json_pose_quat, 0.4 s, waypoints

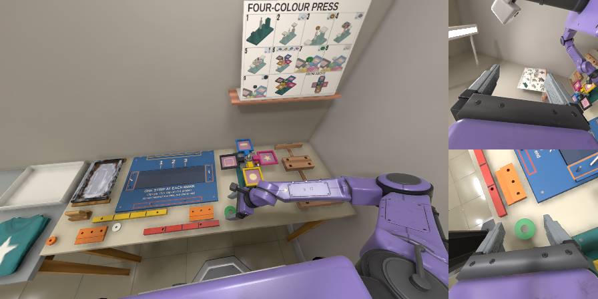R 360 -73 884, 15 55 -82, 96 -26 0, 82. L 214 252 1434, 14 -97 20, 0 -20 -98, 94. Base. Head -8 49. Camera 127 -11 1540, 65 -10 -75, -15 -99 0
{"right": {"position": [0.360, -0.073, 0.884], "rotation": [0.181, -0.759, -0.579, -0.238], "gripper": 0.082}, "left": {"position": [0.214, 0.252, 1.434], "rotation": [0.043, -0.056, 0.630, -0.773], "gripper": 0.094}, "base": [0.000, 0.000, 0.000], "head": [-0.146, 0.854]}

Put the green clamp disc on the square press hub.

{"right": {"position": [0.358, -0.072, 0.880], "rotation": [0.180, -0.763, -0.573, -0.241]}, "left": {"position": [0.215, 0.253, 1.434]}}
